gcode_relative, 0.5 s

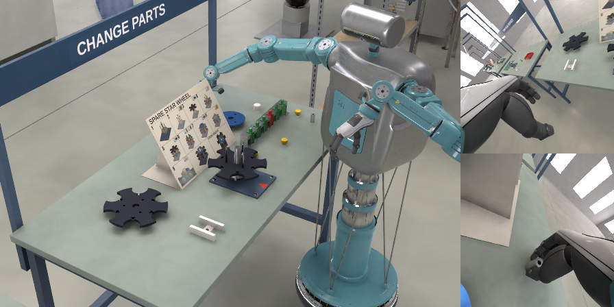R 470 -635 26, 0 0 -100, 100 1 0, 15, tips 15 30 125, 21 61 126, 4 59 126. L 400 303 346, 1 0 -100, -100 0 -1, 60, tips 15 -9 124, 21 -85 125, 4 -84 125. Base. Camera 1495 1492 1348, -42 -73 -54, -87 49 1

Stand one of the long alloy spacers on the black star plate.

T1 G91 G1 X0.0 Y0.0 Z0.0 A0.0 B0.0 C0.0 S0.0
T1 M100 (thumb) 0.9 10.3 -3.2
T1 M100 (index) -1.0 -8.0 -0.7
T1 M100 (middle) 0.1 0.1 -0.7
T2 G91 G1 X0.0 Y0.0 Z0.0 A0.0 B0.0 C0.0 S60.8
